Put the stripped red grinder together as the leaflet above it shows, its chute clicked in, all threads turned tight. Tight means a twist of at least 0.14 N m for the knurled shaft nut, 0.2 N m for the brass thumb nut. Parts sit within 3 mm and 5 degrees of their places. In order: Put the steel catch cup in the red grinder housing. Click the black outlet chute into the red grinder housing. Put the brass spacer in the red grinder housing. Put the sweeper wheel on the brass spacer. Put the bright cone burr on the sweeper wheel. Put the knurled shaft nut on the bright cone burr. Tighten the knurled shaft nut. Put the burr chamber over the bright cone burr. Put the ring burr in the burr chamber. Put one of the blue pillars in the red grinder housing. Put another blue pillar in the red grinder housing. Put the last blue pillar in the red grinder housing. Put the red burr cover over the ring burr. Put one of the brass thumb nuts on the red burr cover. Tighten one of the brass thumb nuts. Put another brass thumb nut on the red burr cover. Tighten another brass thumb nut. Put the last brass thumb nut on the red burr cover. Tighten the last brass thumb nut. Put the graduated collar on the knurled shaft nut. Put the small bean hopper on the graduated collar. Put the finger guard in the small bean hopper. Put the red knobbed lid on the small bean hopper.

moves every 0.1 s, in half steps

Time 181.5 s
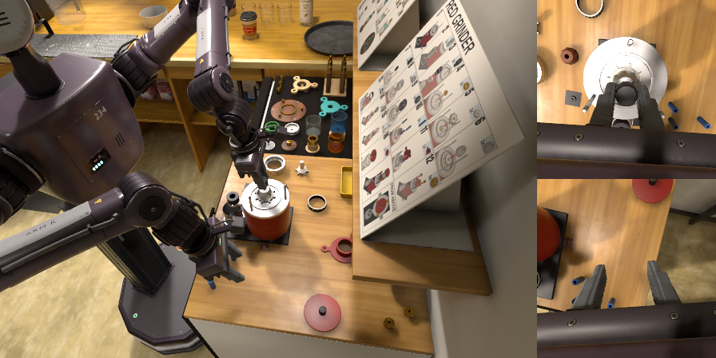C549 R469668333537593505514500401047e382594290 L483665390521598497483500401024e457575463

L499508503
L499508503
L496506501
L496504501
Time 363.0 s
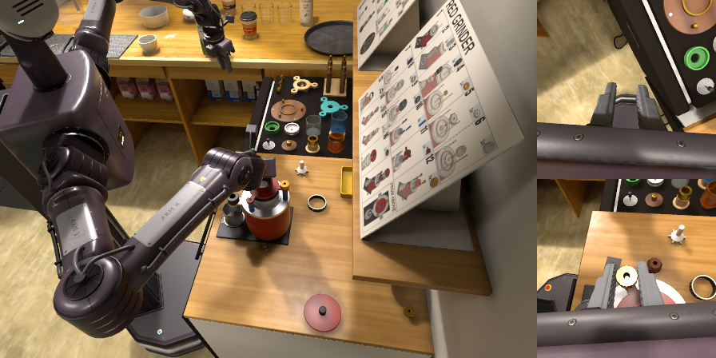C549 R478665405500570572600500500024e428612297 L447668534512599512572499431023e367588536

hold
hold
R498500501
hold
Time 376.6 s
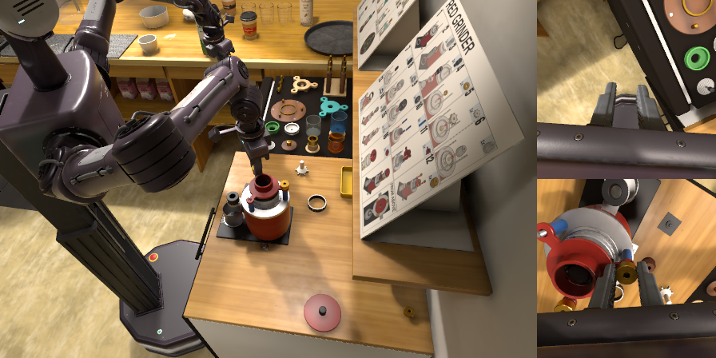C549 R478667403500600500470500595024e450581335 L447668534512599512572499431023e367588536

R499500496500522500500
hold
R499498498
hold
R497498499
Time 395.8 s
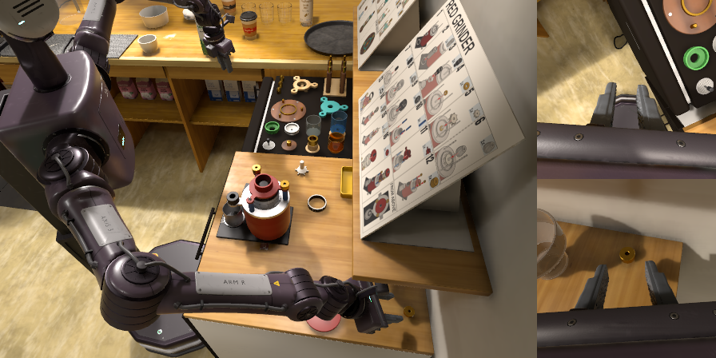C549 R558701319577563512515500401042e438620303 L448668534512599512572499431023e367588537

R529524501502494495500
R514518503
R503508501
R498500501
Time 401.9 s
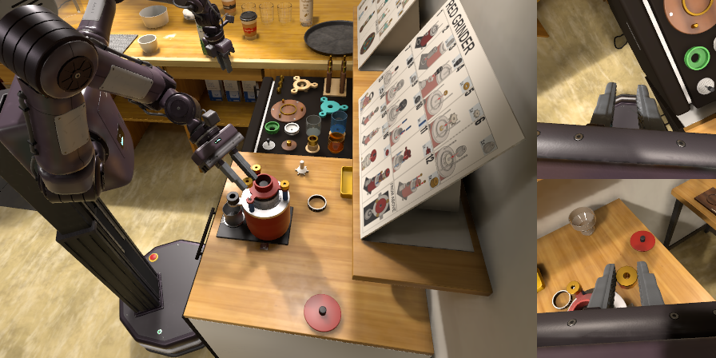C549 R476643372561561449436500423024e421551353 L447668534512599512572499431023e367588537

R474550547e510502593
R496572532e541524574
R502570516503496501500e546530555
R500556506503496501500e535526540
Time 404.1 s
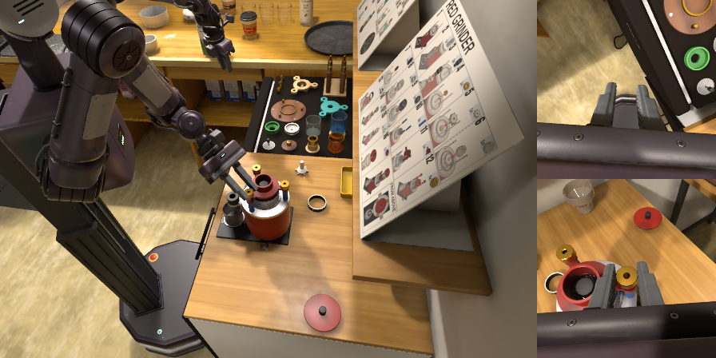C549 R475662378560562450436500423024e430557374 L447668534512599512572499431023e367588537

R499508496
R497508499
R497506499
R499504498
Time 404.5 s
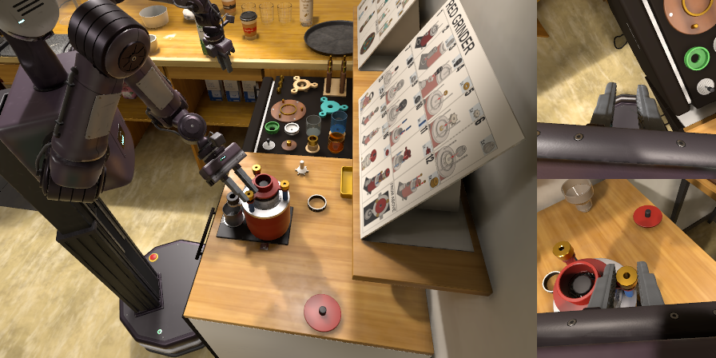C549 R475664378560562450436500423024e431558375 L447668534512599512572499431023e367588537

R499504496
R499506496
hold
hold
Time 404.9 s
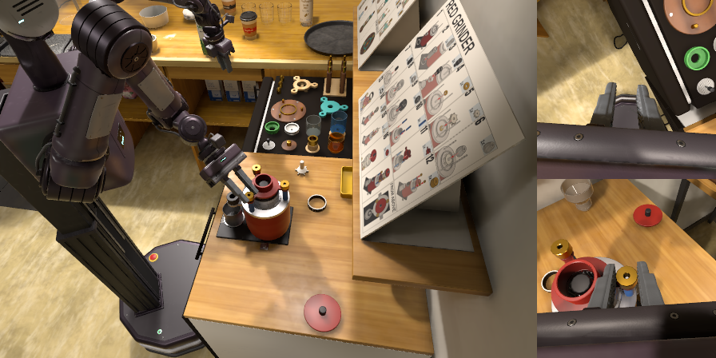C549 R475665378560562450436500423024e432558376 L447668534512599512572499431023e367588537

hold
R499500498500500500510
hold
hold
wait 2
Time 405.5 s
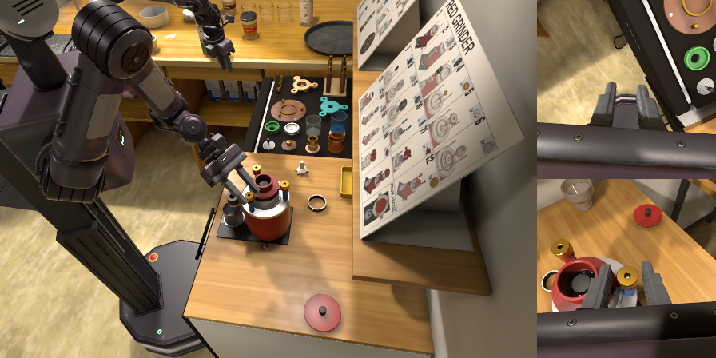C549 R475665378560562450436500423034e432558376 L448668534512599512572499431023e367588537

hold
hold
hold
R496500495503500503500
R496500495508500510500
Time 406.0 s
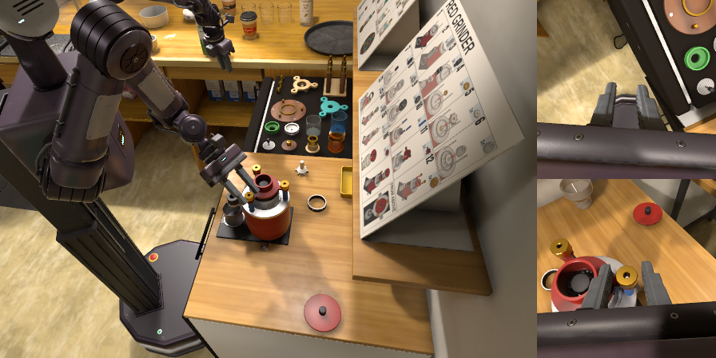C549 R475665378559564451436500423034e432558375 L447668534512599512572499431023e367588537

R496500495513500516500
R496500495517500521500
R497500497521500526500
R496500500524500527500e505508401
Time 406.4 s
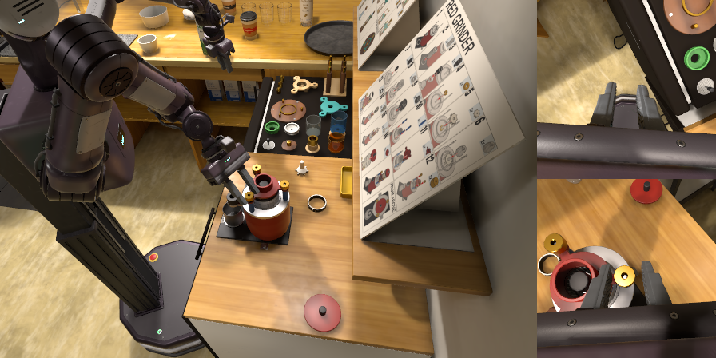C549 R475665378547579461436500423034e431556358 L447668534512599512572499431023e367588537

R496500501523500525500e513524400
R496502501521500526500e519538402
R496502501522500528500e517546409
R496502500524500527500e516550416
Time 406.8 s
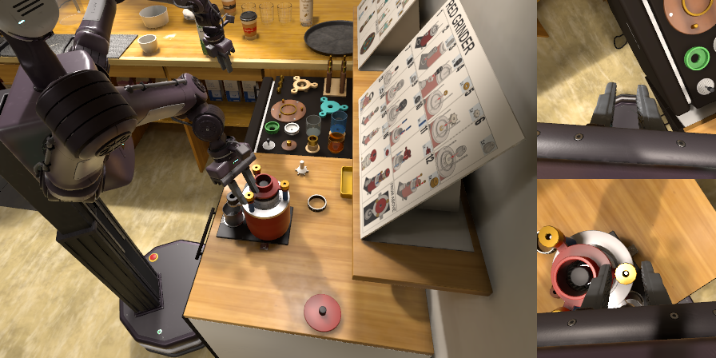C549 R474665379529592476436500423034e434563336 L448668534512599512572499431023e367588537

R497502497523500525500e513552426
R495504498521500526500
R496504500519500525500
R498500501517500521500
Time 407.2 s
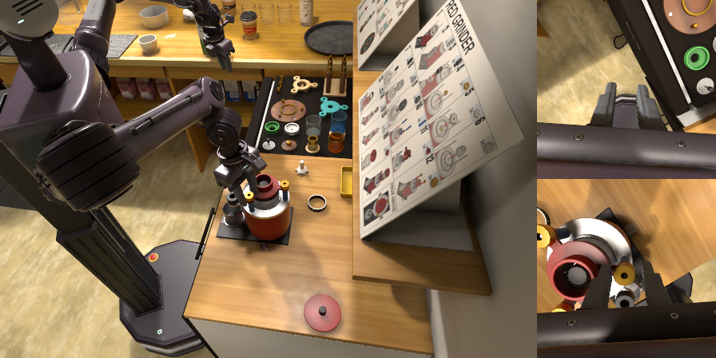C549 R474666378511599491436500423034e435572322 L448668534512599512572499431023e367588537

R498500501516502517500
R497500499512502514500e506528478
R495500498508500510500
R497500499505500507500e508516493
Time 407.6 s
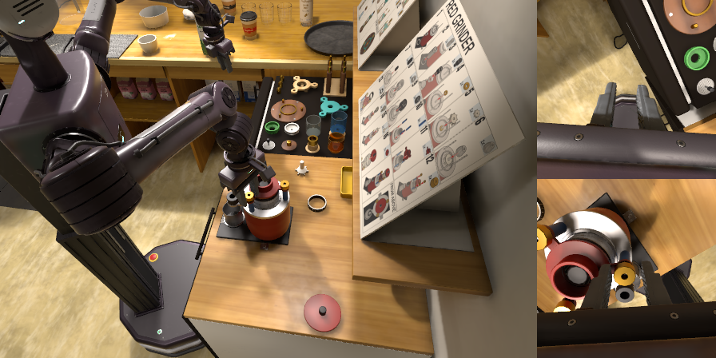C549 R473667379501600499436500423034e435578317 L448668534512599512572499431023e367588537

R497498499503500503500e507510497
Re504504500
hold
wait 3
R498500501
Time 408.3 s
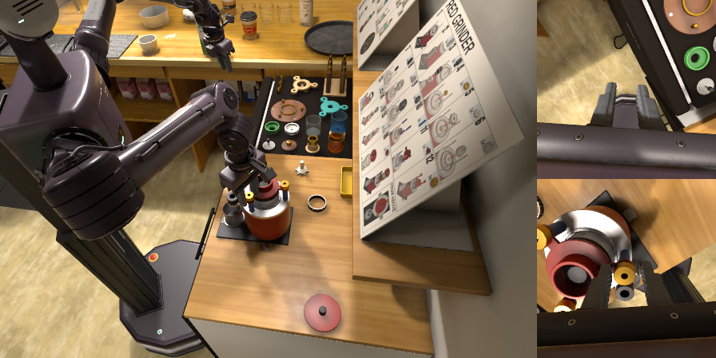C549 R473666379500600500436500423034e436579316 L448668534512599512572499431023e367588537

R500502504501500502500
hold
hold
hold
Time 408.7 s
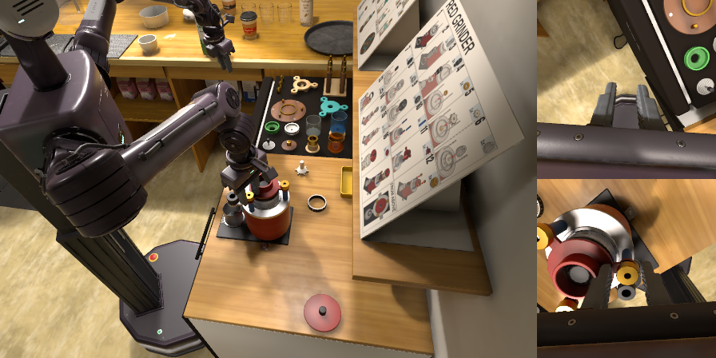C549 R474667379499600500436500423034e436579317 L448668534512599512572499431023e367588537

R497498497500500500466
hold
hold
hold
hold
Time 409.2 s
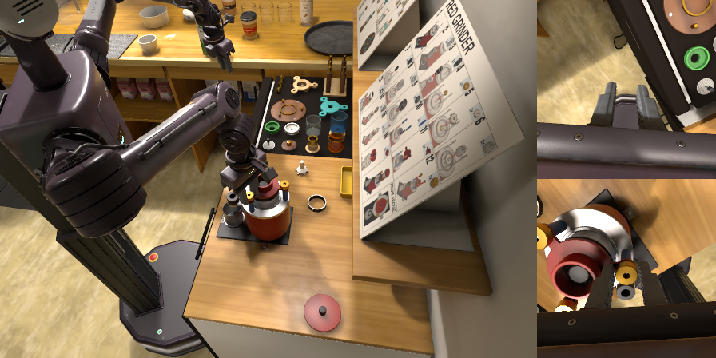C549 R474667379499600500436500423025e436579317 L448668534512599512572499431023e367588537

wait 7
R498500501
hold
hold
hold
R498500501499544498500
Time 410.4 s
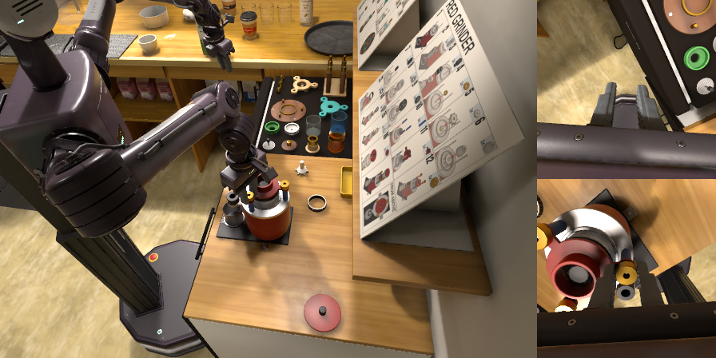C549 R474667379499600500436500423024e436579317 L448668534512599512572499431023e367588537

R498500501499588498500
R498500501500602500500e507510501
R498500501500604500500
R498500501500606500500
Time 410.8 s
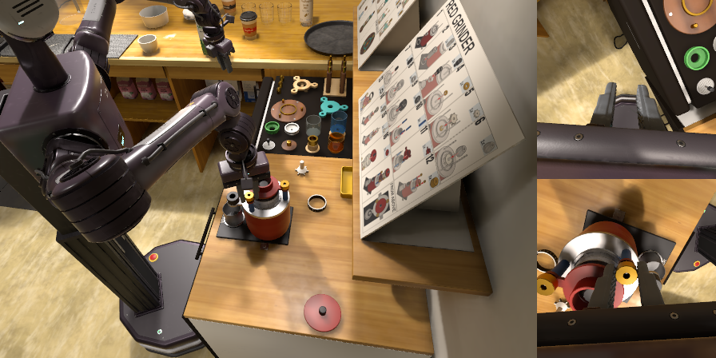C549 R474667379500600500401500483024e437581316 L447668534512599512572499431023e367588537

R498500501500606500500e508508499
R498500501500606500500
R498500501500604500500e505504502
R498500501500604500500
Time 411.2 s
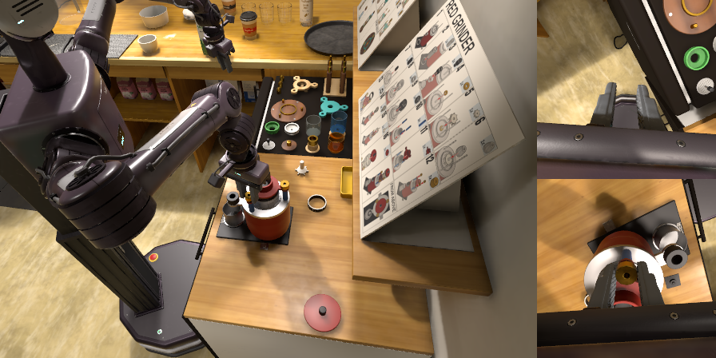C549 R474667379499600500419500558024e438583316 L448668534512599512572499431023e367588537

R498500501500604500510
R498500501500606500508e507508501
R498500501500598500500
R498500501500560500500
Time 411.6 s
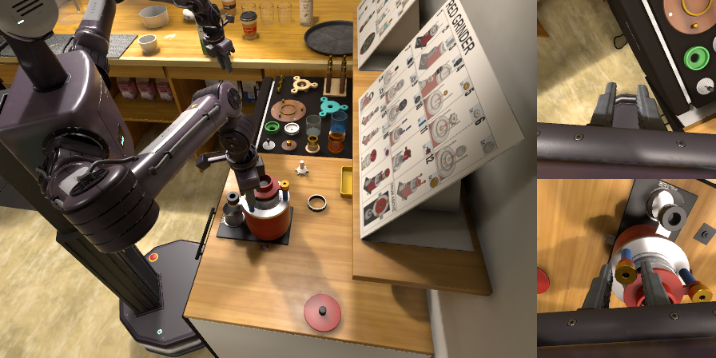C549 R474667379500600500483500598034e439585315 L448668534512599512572499431023e367588537

R497498499500522500500
hold
hold
hold
